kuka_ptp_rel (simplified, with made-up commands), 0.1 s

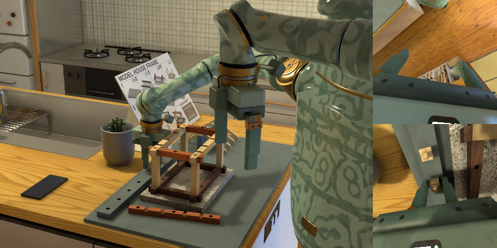R joints 48 88 -66 92 110 -80 -18, 349 -560 46, 1 0 -100, -72 69 -1, 31. L joints 136 29 -107 100 162 -109 101, 398 117 379, 0 0 -100, 0 100 0, 110. Torso joints 425. Base. Camera 771 872 732, -33 -88 -34, -94 35 1

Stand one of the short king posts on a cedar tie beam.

R: PTP_REL {A1 -0.07, A2 0.02, A3 -0.04, A4 -0.07, A5 0.01, A6 0.13, A7 -0.16}
R: GRIP(0.5)
